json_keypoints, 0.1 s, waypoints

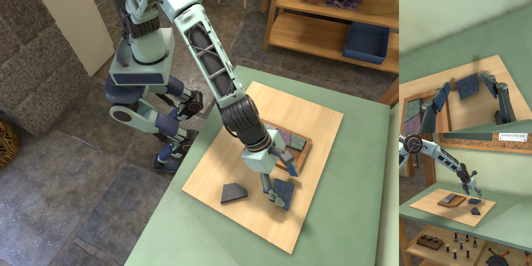R 503 -530 73, 50 -29 -82, -50 -86 0, 89. Base. Camera 323 -768 731, -10 53 -85, 100 6 -7
{"arm": {"points": [443.0, -494.7, 171.1, 530.5, -482.5, 73.2, 475.4, -576.8, 73.2]}, "base": [0.0, 0.0, 0.000]}

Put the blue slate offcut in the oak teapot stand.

{"arm": {"points": [443.2, -494.8, 154.4, 530.5, -482.3, 56.4, 475.4, -576.6, 56.2]}, "base": [0.5, 0.4, 0.000]}
